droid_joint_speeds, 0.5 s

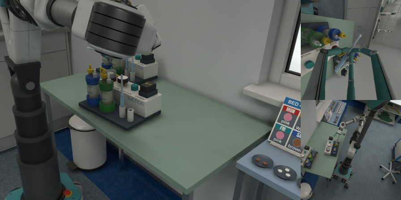R joints 33 92 -53 137 -48 42 126, 289 -86 1059, 1 84 -55, 37 51 78, 4, tips 0 -12 199, 5 4 198, -5 4 198. Torso joints 381. Base. Camera -241 -1096 1394, 55 72 -44, 80 -59 3

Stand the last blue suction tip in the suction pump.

[-0.02, 0.27, -0.48, -0.35, 1.00, 0.66, -0.10, 1.00, 0.000, 0.000, 0.000, 0.000, 0.000, 0.000, 0.000, 0.000, 0.000, -0.001, 0.000, 0.000, 0.000]
